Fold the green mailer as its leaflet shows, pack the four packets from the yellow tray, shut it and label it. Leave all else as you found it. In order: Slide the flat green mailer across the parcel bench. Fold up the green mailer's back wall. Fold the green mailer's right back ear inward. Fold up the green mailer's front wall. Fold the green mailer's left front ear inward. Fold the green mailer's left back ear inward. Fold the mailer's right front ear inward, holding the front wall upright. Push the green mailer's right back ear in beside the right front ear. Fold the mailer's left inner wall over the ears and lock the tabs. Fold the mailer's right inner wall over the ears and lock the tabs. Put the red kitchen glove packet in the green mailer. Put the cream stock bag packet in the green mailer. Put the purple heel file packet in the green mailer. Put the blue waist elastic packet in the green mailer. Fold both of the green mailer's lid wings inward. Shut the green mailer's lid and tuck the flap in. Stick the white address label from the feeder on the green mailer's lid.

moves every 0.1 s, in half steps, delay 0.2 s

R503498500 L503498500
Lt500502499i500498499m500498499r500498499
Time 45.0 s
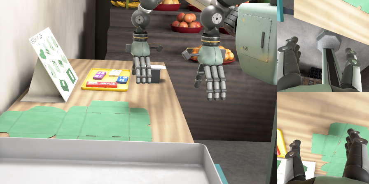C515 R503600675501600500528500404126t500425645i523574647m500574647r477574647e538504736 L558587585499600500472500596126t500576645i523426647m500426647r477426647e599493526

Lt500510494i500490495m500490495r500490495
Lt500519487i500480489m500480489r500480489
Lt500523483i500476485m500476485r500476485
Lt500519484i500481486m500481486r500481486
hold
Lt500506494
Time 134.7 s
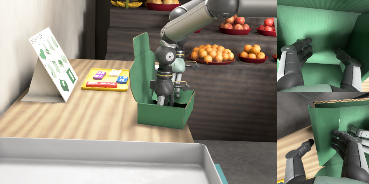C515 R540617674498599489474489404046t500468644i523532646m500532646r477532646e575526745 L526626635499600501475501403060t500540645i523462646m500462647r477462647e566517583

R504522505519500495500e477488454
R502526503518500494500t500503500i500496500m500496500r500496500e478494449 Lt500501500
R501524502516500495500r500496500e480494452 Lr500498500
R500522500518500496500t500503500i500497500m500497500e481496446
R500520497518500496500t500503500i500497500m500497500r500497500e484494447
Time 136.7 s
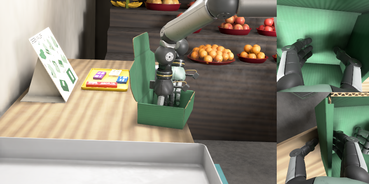C515 R541626676492593465476464410026t500480643i523524647m500524647r477524647e583526756 L526626635500600501475501403058t500539645i523462647m500464647r477461647e566517583

R501496502516500495500t500505499i500491498m500492498r500492498 Li500501500m500499500r500499500
R499496498538500490500t500505499m500491498r500492498
R499496498549500487500t500506498i500491498m500491498r500491498
R500498497551502488500t500507498i500491498m500491498r500491498e434468376 Lm500499500
R500502500551502488500t500509497i500491498 Lm500499500r500501500
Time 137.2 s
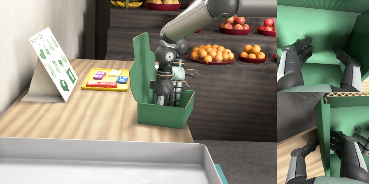C515 R541625676499599489474489404022t500482643i523522646m500522646r477522646e574523745 L526626635500600501475501403058t500539645i523461647m500463647r477461647e566517584

R501504502549500487500t500510496e455480365 Li500502500m500499500r500501500
R501506504532500493500t500512495m500492498r500492498 Lt500504501m500498500
R502506509t500514495
Rt500516493 Li500503500
Lr500502500
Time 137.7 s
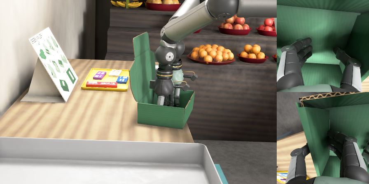C515 R540625675505599515475515405022t500480644i523520645m500520645r477520645e565518721 L526626635499600501474500403058t500538645i523461647m500462647r477461647e566517584

R503506510502500499500t500517492i500492499m500492499r500492499
R503506510493500501500 Lt500505500
R503506513481500505500t500519491i500491498m500491498r500491498
R504506515475500507500 Lr500502500
R504506512475502507500t500519491i500489497m500490497r500490497 Li500503500
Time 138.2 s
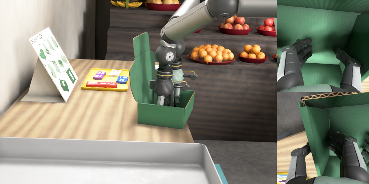C515 R540625675503600506475507404022t500481643i523520646m500520646r477520646e567518728 L526626635499600501474501403059t500539645i523461647m500462646r477461646e566517584

R503506510475500507500m500488497r500488497e527510567 Lt500505501i500503500
R503504508472500507500i500488497e534508570 Lr500502501
R502504506471500508500t500516492i500487496m500487496r500487496 Lt500505501
R501504504471500508500t500517492i500485496m500486496r500486496
R501502502471500508500t500517493m500486496r500486496 Li500501500
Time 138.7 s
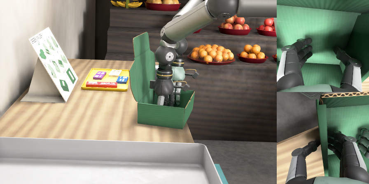C515 R541626677496598481474481405013t500487640i523518646m500518646r477518646e576520747 L526626635500600501474501403060t500540645i523463646m500462646r477462647e566517584

R500500500472500507500t500516493i500486496
R500498497481500505500t500516492i500488496m500488496r500488496 Li500499500
R498496494494500502500t500517492i500488496m500488496r500488496
R498496491518500496500i500487495m500487495
R499496488538500490500t500518491r500487495 Lt500503500
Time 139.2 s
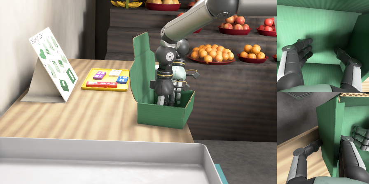C515 R541626678492593464476463410003t500492639i523512646m500512645r477512645e584524758 L526626635499600501474500403061t500541645i523464646m500462646r477463647e566517584

R497498487547500489500t500519490i500486494m500486494r500486494 Li500498500
R497498487549500487500 Lr500500501
R496500488551500488500t500521488m500488495r500488495e442478360 Lr500501500
R497502490547500489500i500488495e453478359 Lr500501500
R498500491531500494500e473486404
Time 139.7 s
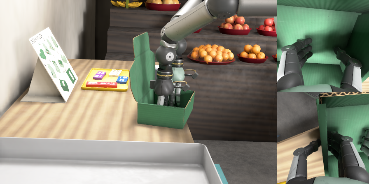C515 R541626677502600503474503403003t500490641i523511645m500511645r477511645e568518731 L526627635499600501474501403061t500540645i523462646m500462646r477462647e566517583

Lm500499501r500500501
Rt500524485i500490496m500490496r500490496 Lr500500501
Lt500503501m500500501
R500500497500500500500 L503504495t500505501i500498501m500497501r500498501
R500500500490500503500 L503468495t500509500i500494500m500493500r500493500
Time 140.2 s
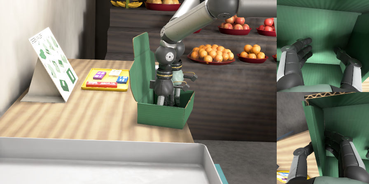C515 R541626676505599516475517405004t500489642i523510645m500510645r477510645e565516720 L526626635499600501474501403061t500540645i523462646m500462647r477462647e566517583

R501500502477500506500 L503424495499498498500t500513500i500492500m500488500r500489500
R504500505471500508500 L503396500506490498500t500513499i500490499m500489499r500488499
R505500506469500509500 L507402502516480495500t500511500i500489500m500490500r500489500
R504500505471500508500 L507430499527468489500t500509500i500488500m500491500r500490500
R502500503472500507500 L504456499533460484500r500493500e512508427
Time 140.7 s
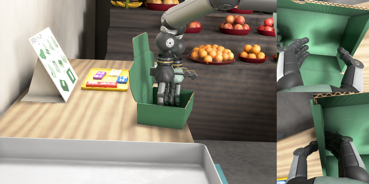C515 R540626676500600496474496403003t500490641i523511645m500511645r477511645e570517736 L526609635501600506482506402088t500554645i523451646m500449647r477449647e567507575

R503500500482500504500t500521487i500488495m500488495r500488495 L504474499535456480500t500503500e514526431
R502500499494500502500 L506480501536456477500e517534434
L507484502535456473500
L506486505535458470500
L510492510534460469500
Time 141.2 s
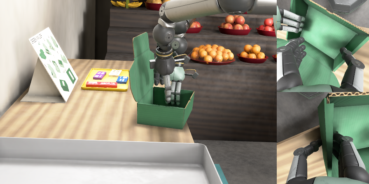C515 R541626677496598483474483405003t500491640i523512646m500512645r477512646e575519746 L527600636511591539525536410099t500559645i523443647m500443647r477443647e571513556

L511496517533462467500
L512504529533464464500
L514510537530466461500
L517512548531468458500
L519508554530470457500
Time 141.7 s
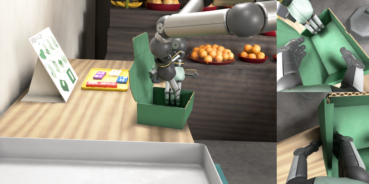C515 R541626677496598483474483405003t500491640i523512646m500512645r477512646e575519746 L530600643518570569566543439099t500560645i523442647m500443647r477442647e576530547

Rt500520489i500487495m500487495r500487495 L522504561530472454500
L522500567527476456500
L521502572523484464500
L522504577516490475500
L522508580509494485500e496532544
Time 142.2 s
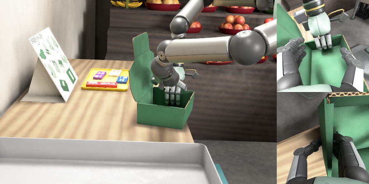C515 R541626677496598483474483405003t500491640i523512646m500512646r477512646e575519746 L535601660523542588591523465099t500560645i523442647m500443647r477442647e579549552

L520510571
L515506542
L507502512
hold
hold
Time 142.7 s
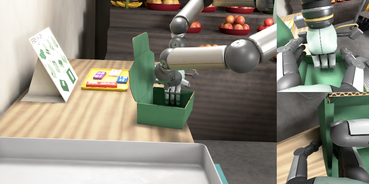C515 R541626677496598483475482405003t500491640i523512646m500512646r477512646e575519746 L539603674523537590593518469099t500560645i523442647m500443647r477442647e579554559

hold
hold
L500498497
hold
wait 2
Rt500515493i500489496m500489496r500489496 L502512503
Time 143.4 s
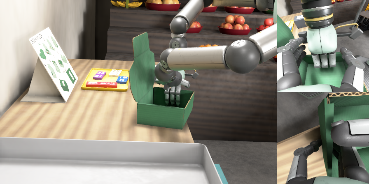C515 R541626677496598483474483405003t500491640i523512646m500512646r477512646e575519746 L539603674523537590593518469099t500560645i523442647m500443647r477442647e579554559

Rt500509496i500492497m500492497r500492497 L505524506
Rt500505499i500495498m500495498r500495498 L505528503
R503500500t500502500i500496499m500497499r500497499 L503520500
Rt500501500i500497499m500498499r500498499 L503518498
Rt500500501i500498499 L502518499
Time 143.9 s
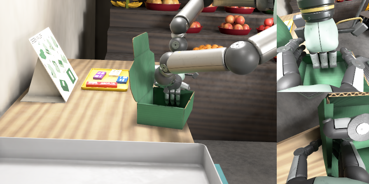C515 R541626677496598483474483405005t500490642i523512646m500512646r477512646e575519746 L539606675524536590593518469099t500559645i523442647m500443647r477442647e579555561

Rt500499501m500498499r500498499
Ri500498499
Rt500501500i500497500m500498500
Rr500498500
Rt500503499i500496499m500497499r500497499 L503512498
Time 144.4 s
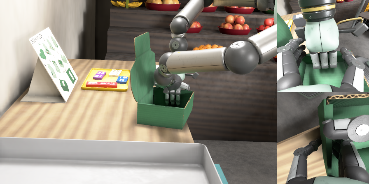C515 R541626677496598483474483405007t500489643i523513647m500513646r477513646e575519746 L539606675524536590593517468099t500560645i523442647m500443647r477442647e579555562

Rt500510496i500493497m500493498r500493498 L502490493
Rt500518491i500488495m500488496r500488496 L498464481t500501499
Rt500518491 L487452441
Rt500518490i500487495m500488495r500488495 L478456400
L472468380t500500501
L471474378499502506500t500500501e507452447
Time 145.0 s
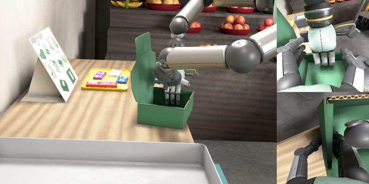C515 R541626677496598483474483405004t500490642i523512646m500512646r477512646e575519746 L537600666523537590593518469100t500560644i523442647m500443647r477442647e580551552

L477482389493508523500e506442449
R497498500 L485488403486514541500e507442454
R487498500500496500500 L494492424484518548500e508442461
R473498498500492500500 L494490437482522552500
R462498497500488500500 L494486447481524553500
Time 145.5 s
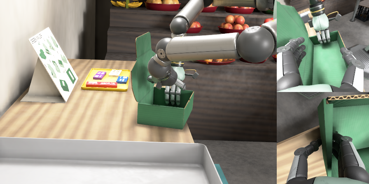C515 R540626677497598483475483405003t500490642i523511646m500511646r477511646e575519746 L530595635519549585583538459100t500560645i523442647m500443647r477442647e583537537

R455498497498488501500 L495480451479526552500
R451498495498486501500 L497474451478528550500
R451498495501486502500 L499470453477530548500
R451498495501486502500e480494455 L501472459477532546500
R454498496500486500500 L500474464476534544500
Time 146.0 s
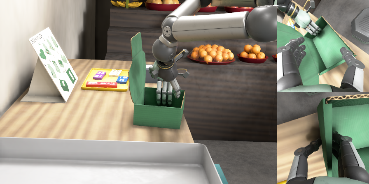C515 R527626676499598482487482402003t500490642i523511646m500511646r477512646e571519738 L528590621509571570545560433100t500560645i523442647m500443647r477442647e586522530

R459498496500488500500 L499478470476536541500
R468498497501490502500 L500482474475540540500
R482498499 L500488477476542537500
L501490479474544535500
L500494480475544532500e491460517
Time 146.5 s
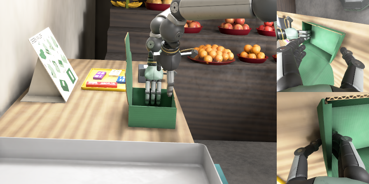C515 R517626675500599483497483402003t500490642i523511646m500511646r477512646e568518730 L527585613500585553500553415100t500560645i523442647m500443647r477442647e586510529

L499496483475546530500e489460521
L498496481475546527500
L498496481473548527500
L498498481473548524500
L496498482473546521500
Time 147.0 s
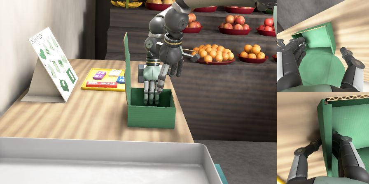C515 R517626675500599483497483402003t500490642i523511646m500511646r477512646e568518730 L526585606492595531447523418100t500560645i523442647m500443647r477442647e585500533

L500498490484528512500
hold
L503500500498500501500
L503498500
L503498500500500500500
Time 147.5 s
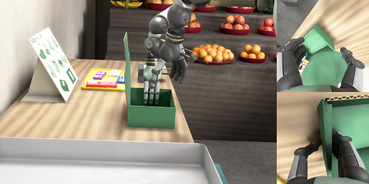C515 R517626675500599483497483402003t500490642i523511646m500511646r477512646e568518730 L525585603488597522429507430100t500560645i523442647m500443647r477442647e584496535

hold
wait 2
R504498502
L502498503
hold
hold
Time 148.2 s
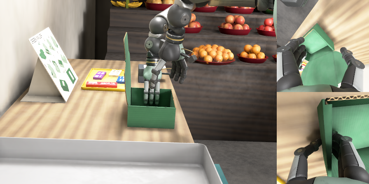C515 R517626675500599483497483402003t500490642i523511646m500511646r477512646e568518730 L525585603488597522429507430100t500560645i523442647m500443647r477442647e584496535

hold
Rt500510495i500494498m500494498r500494498
Rt500501500i500499500m500499500r500499500
Rt500499500i500501500m500501500r500501500
hold
Rt500500499i500501499m500501499r500501499
Rt500499500
Rt500495500i500505500m500505500r500505500
Rt500488501i500509500m500509500r500509500
Rt500484501i500512500m500512500r500511500
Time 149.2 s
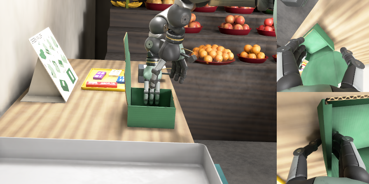C515 R517626675500599483497483402010t500487643i523514646m500515646r477515646e568518730 L525585604488597522429507430100t500560645i523442647m500443647r477442647e584496536

R503498500499500498500t500484502i500513500m500512500r500512500
Rt500486501i500512500m500512500r500512500
Rt500487501i500512500m500512500r500512500
Rt500490500i500509500m500509500r500509500
Rm500506500r500506500
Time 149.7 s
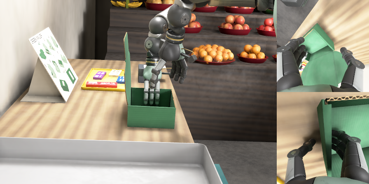C515 R517626675501598482497482402048t500467645i523532646m500532646r477532646e568518730 L525585604488597522429507430100t500560645i523442647m500443647r477442647e584496536

hold
hold
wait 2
R501488502506500501500
R501470502514498502500
R501454502518498501500
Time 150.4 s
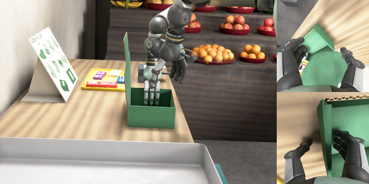C515 R517626675501599483497483402059t500461644i523537646m500538646r477538646e567518730 L525585604488597522429507430100t500560645i523442647m500443647r477442647e584496536

R502448503517498499500
R501442504514500499500
R502442506510500500500 L503498500
R501448512507500499500
R504462518504500499500
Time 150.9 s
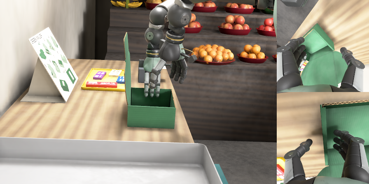C515 R517613676501600497498497400059t500461644i523537646m500538646r477538646e566508724 L525585603488597522429507430100t500560645i523442647m500443647r477442647e584496536

R503478520503500500500e504482505
R503492526
R501500524
R504504522
R502506516
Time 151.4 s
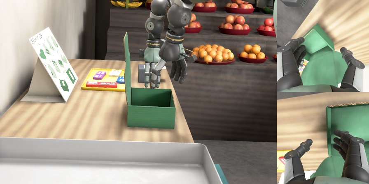C515 R517606682501600500498500400059t500461644i523537646m500538646r477538646e568504727 L525585603488597522429507430100t500560645i523442647m500443647r477442647e584496535

R503512508
R503518500
R503520500
R501526502
R502534503i500502501
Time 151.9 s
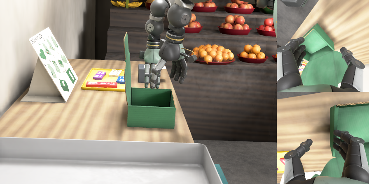C515 R517608683500600499498499400059t500461644i523537646m500537646r477537646e568505729 L525584603488597522429507430100t500560645i523442647m500443647r477442647e584496535

R501536504m500502501r500502501
R502534506i500503502m500503502r500503502
Ri500504502r500504502
Rm500504502
Ri500505503m500504503
